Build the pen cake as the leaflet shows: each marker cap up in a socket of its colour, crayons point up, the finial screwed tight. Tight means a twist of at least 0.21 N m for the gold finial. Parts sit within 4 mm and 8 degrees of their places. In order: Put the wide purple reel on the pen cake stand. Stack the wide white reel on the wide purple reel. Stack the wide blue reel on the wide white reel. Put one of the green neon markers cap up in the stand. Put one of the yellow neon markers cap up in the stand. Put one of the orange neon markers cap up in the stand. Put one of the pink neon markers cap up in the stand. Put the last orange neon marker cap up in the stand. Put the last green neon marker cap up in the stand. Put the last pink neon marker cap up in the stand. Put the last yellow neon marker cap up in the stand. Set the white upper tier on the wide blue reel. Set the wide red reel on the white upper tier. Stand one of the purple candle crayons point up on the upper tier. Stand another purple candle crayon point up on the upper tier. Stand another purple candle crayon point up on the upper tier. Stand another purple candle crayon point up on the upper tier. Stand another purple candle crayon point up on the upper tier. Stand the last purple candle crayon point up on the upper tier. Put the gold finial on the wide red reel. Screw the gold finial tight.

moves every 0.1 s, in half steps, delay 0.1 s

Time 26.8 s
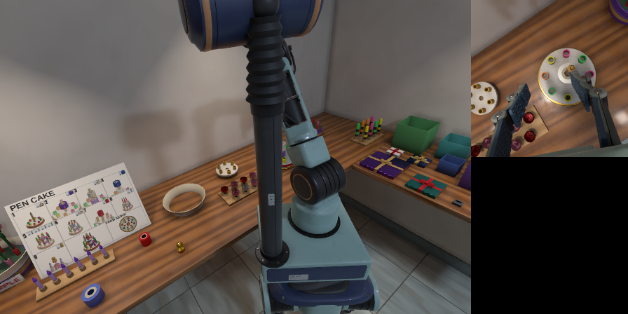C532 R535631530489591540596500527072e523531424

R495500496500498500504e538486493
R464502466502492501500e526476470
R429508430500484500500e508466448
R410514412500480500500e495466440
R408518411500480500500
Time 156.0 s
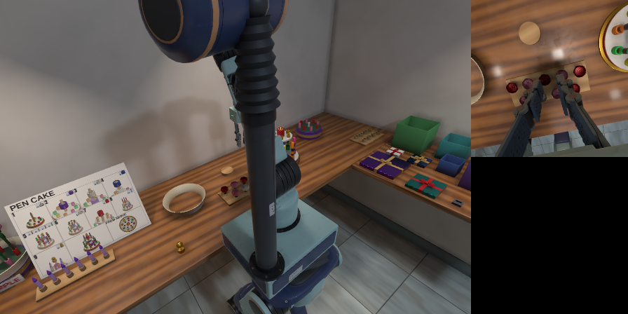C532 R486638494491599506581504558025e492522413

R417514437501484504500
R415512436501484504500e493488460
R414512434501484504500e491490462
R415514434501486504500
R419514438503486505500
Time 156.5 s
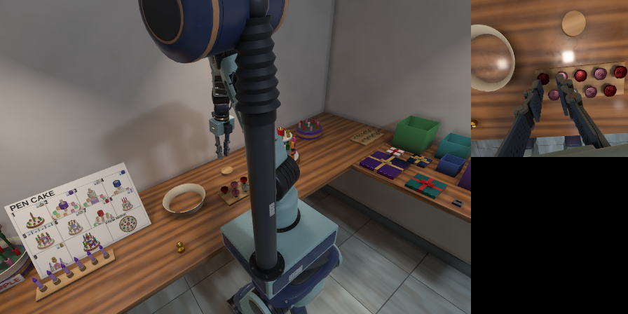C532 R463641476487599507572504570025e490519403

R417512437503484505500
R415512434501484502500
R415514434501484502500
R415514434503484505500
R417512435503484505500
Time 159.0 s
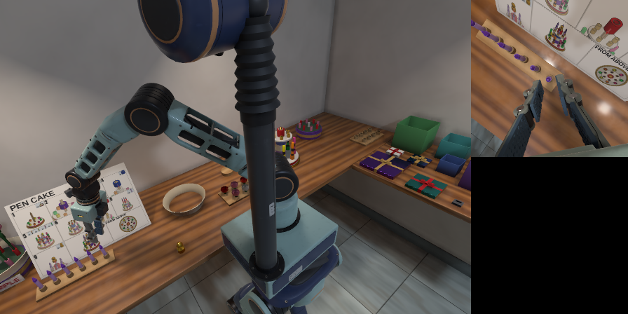C532 R353662388470595503509500600025e445546373

hold
hold
hold
R501516504502500501500
R502534507
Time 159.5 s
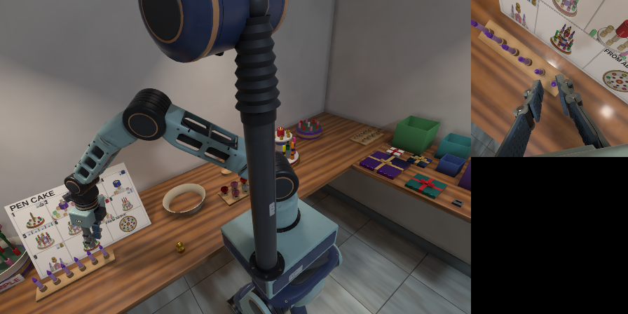C532 R352664388469595502508501600025e444547373

R501546504
R501550502
R500542500
R500532500
R500516500
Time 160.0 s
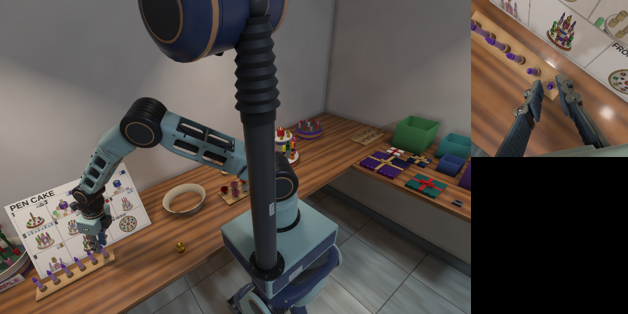C532 R352676388469595503508500600025e440553374

hold
R500500500
R500500500500500500475
hold
hold
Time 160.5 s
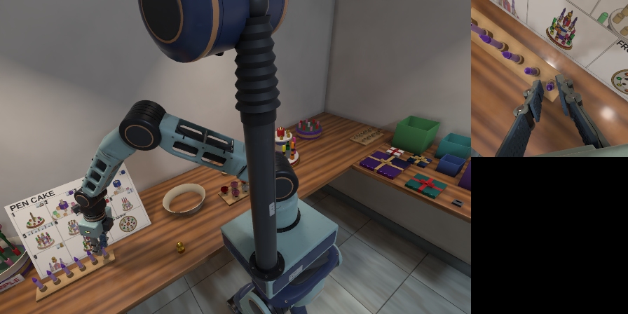C532 R352677388469595503508500600019e440553374

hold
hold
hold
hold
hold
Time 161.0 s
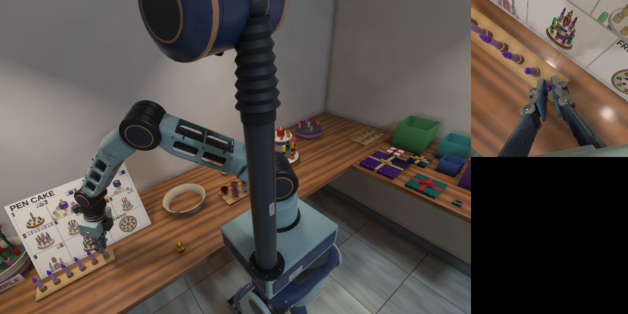C532 R352677388469595503508500600010e440553374

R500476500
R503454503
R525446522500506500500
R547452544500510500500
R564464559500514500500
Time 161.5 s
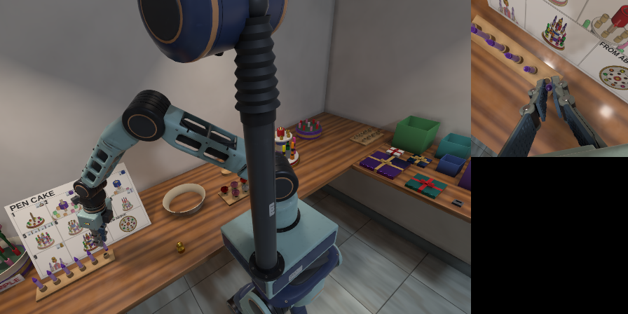C532 R357667393468595504512500599011e446544376

R575478569501516498500
R579484570501516498500e540460519
R578484572501518498500e538464520
R576486571501518498500e537468522
R576486571501516498500e539470524
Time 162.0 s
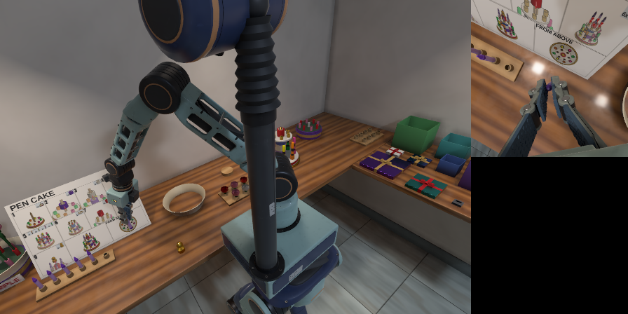C532 R378661413469595509528499596010e458533382

R580486573499518498500e540472525
R578484572498518499500e539474524
R577486570500516500500e539476524
R577486570501516498500e539478524
R576484571501518498500
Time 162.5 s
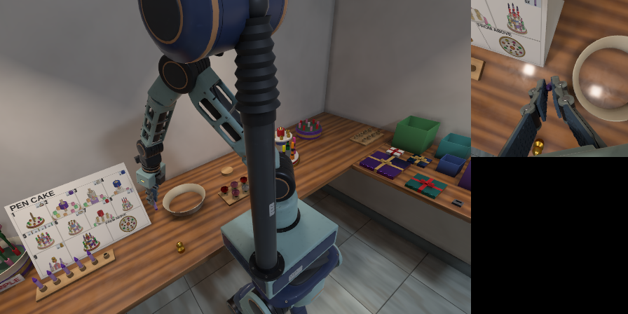C532 R399657433471595514543500590010e469526390

R578484572501518498500
R577486570501518498500
R578486572501518498500
R578484574500518500500
R577484570500516500500
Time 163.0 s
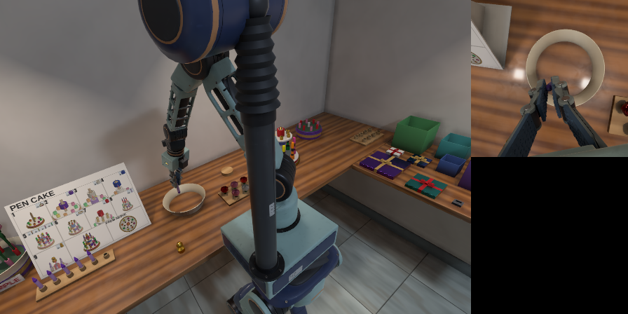C532 R421653453474595518558500582010e480521397

R579486570501516498500
R578486572501518498500
R578486572501518498500
R578484572501518498500
R577484570500518500500
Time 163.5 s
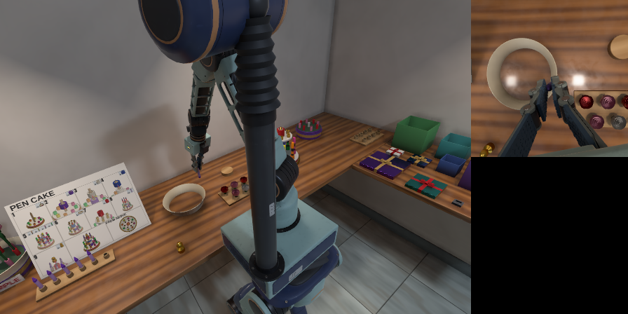C532 R442648472478595522570500571010e488519402

R577484570500518500500e511500518
R578484572501518498500
R577486570501516498500
R579486570502518499500
R581484571502518501500
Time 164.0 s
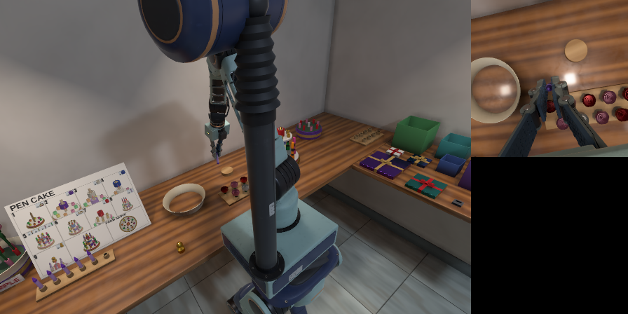C532 R463644492482595525581500559010e491520409

R579484570500518500500
R580484573501518498500
R579484570501518498500
R581484571500518500500
R581484571502518501500
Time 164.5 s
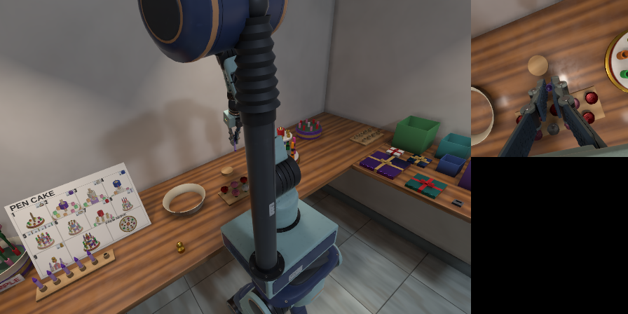C532 R485639512486595528590500544010e494524419

R578486568502516499500
R578484566502516499500e504526543
R581484569500518500500
R580484568500518500500
R583482569502518499500
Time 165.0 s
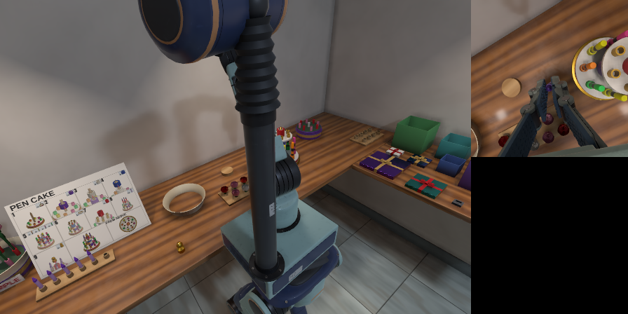C532 R507635531491595529596500529010e497531432

R584484567502518499500
R583484565502518501500
R583484563502518501500
R587484558502520499500
R592486541502518499500
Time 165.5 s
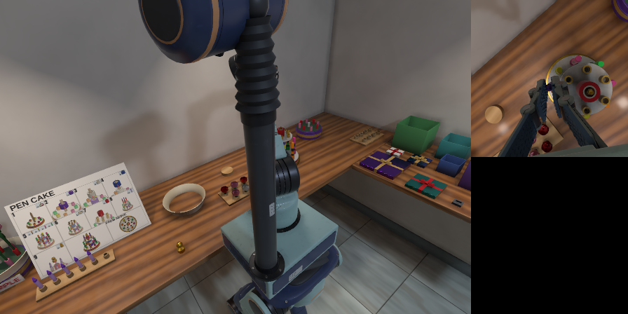C532 R530631548496595530599500513010e505542446

R591490524502516499500
R567508508502512501500
R531526501
R509522499
hold
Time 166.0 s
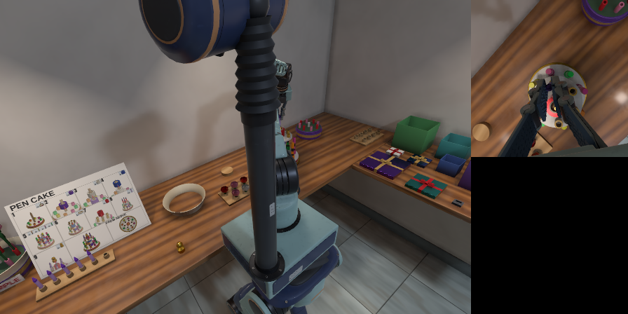C532 R544633551499595531600500504010e512547450

hold
hold
R500506500498500499500
R502510501
R501514502498500501500
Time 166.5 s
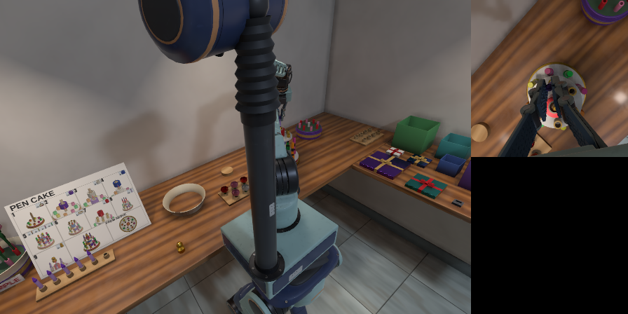C532 R545634551499595531600499504010e511547451

R502514501
R500516500
R498518499e492506506
R500522500
R500524500
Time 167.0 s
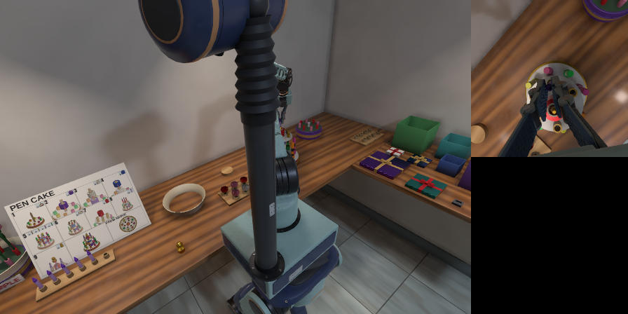C532 R545639551498595530600500504010e511549453

R502516501
hold
hold
R500502500500500500514
R500502500500500500513
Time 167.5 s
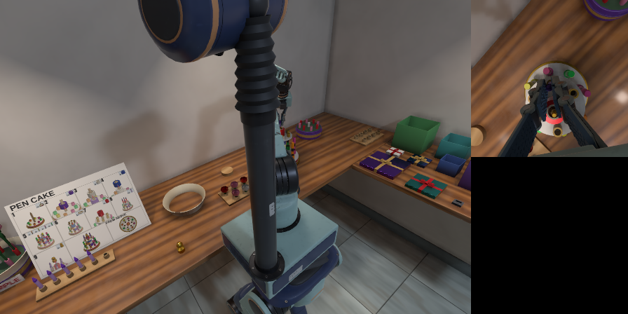C532 R545641551498595530600500504012e511550453

hold
hold
hold
hold
hold
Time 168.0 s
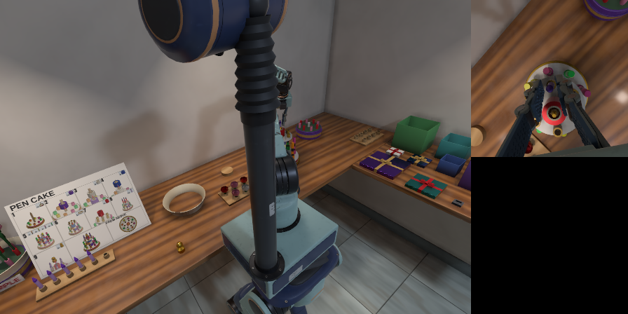C532 R545641552498595530600500504023e511550453

hold
R500474500
R499444498
R490416491500498500500
R475408480500496500503
R448426457500490500500
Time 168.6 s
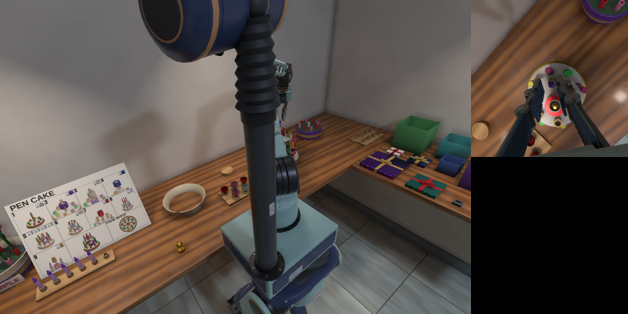C532 R543627550498595530600500505023e510543448

R424456439500484500500
R413482429498482499500
R410502426498482499500
R410516426498482499500e469458432
R408520426498480501500e474464436
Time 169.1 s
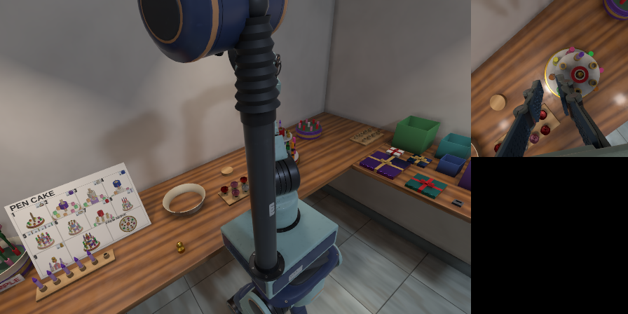C532 R522620533494595530598499520026e501528428

R408522426498480501500
R411520427498482501500
R411520427498482501500
R410522426500482500500
R411522427500482500500
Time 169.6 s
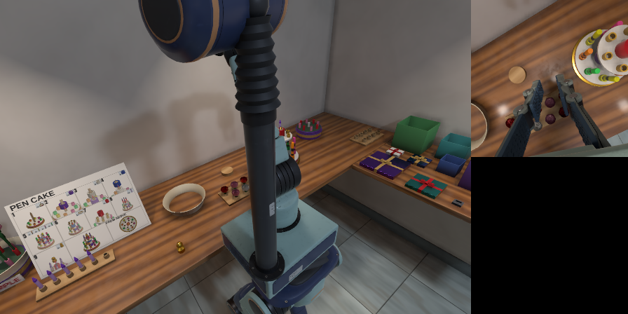C532 R497626512489595529593500537026e499519411

R410520426498480501500
R411520427498480501500
R411520429500482500500
R408522426500482500500
R411520427498482501500
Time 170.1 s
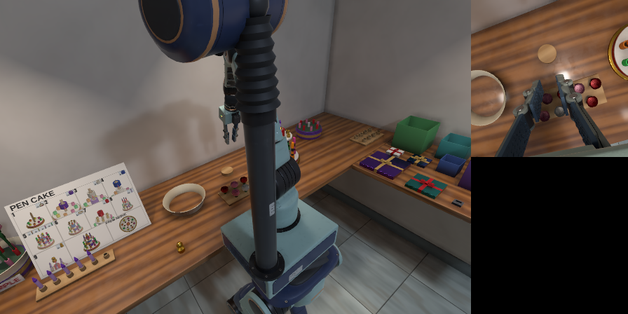C532 R472631491484595527585499553026e499516400

R411520427498482501500
R410520426499482502500
R411520427499480502500
R410522426499480502500
R410522426500482500500
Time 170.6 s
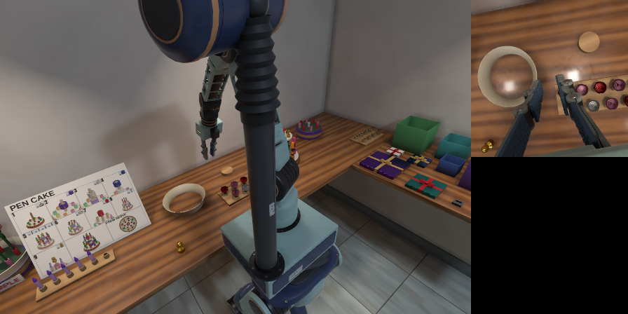C532 R448637471480595523574500567026e497515395

R408520424500482500500
R408520424498480501500e464508487
R410520426498480501500
R408520426499482502500
R411520427499482502500
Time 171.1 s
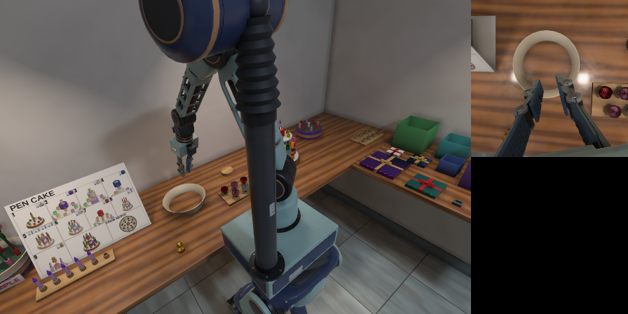C532 R426643452477595519563500578026e489517392

R410520424499480502500
R411520427500480500500
R410520424500482500500
R408520424499482502500
R410520424499480502500
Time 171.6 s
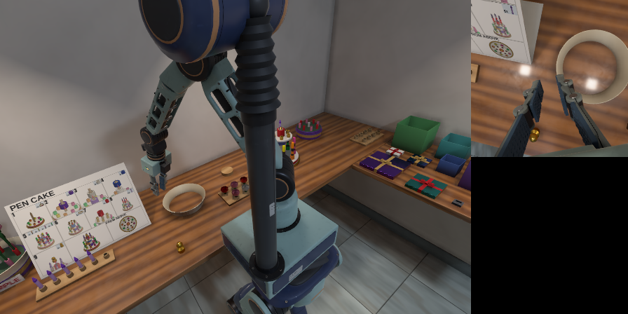C532 R399649429474595515547499588026e473523387

R410522426499480502500
R410522426499482502500
R410520424499482502500
R413518428499482502500
R413520429499482502500e447542474
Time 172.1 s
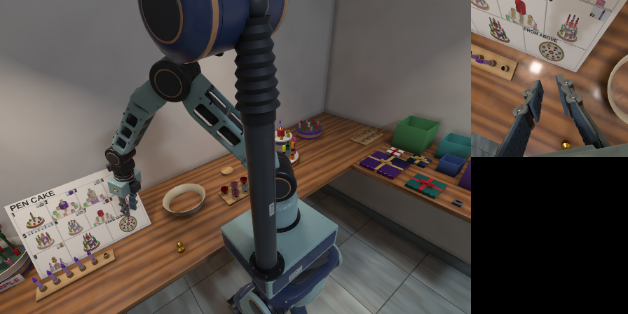C532 R374655408471595509530500595026e458533382

R411520427501482502500e448548472
R410520424501480502500e451550477
R413522428499482502500
R416524433499482502500
R439530452499488502500
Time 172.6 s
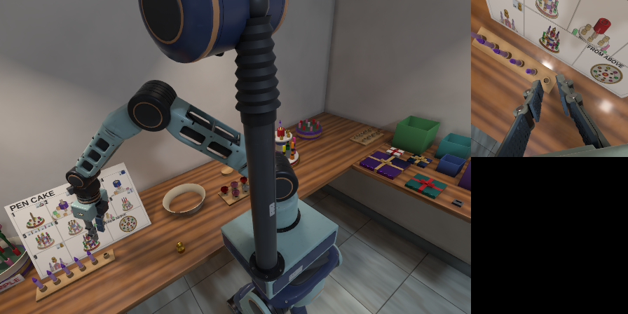C532 R350661388470595505514500599026e443548375

R465532471499492502500
R486520490
R496506499
hold
hold
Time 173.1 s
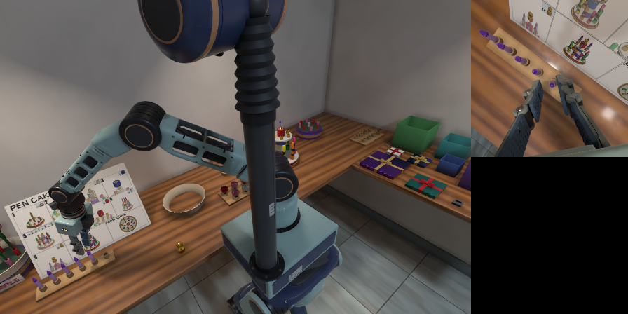C532 R343666382470595503508500600026e440553375

R500514500
R500528500
R500540500
R501542502499500502500
R501536502
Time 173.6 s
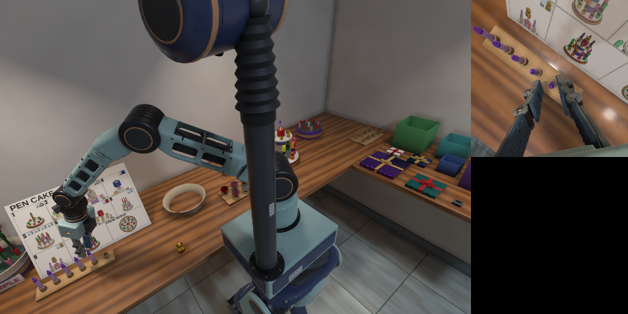C532 R343673382469595503509500600026e437557375

R500524500
R500512500
R500504500
hold
R500500500500500500474
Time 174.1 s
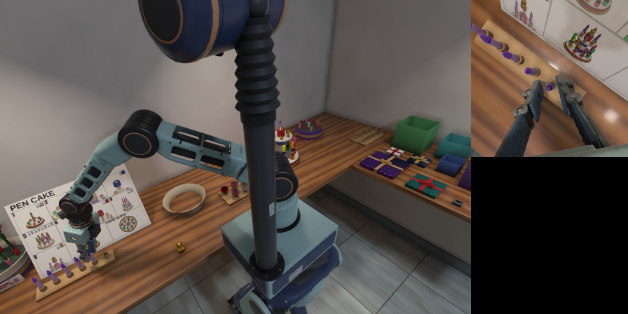C532 R344677383469595503509500600026e436559375

hold
hold
hold
hold
hold
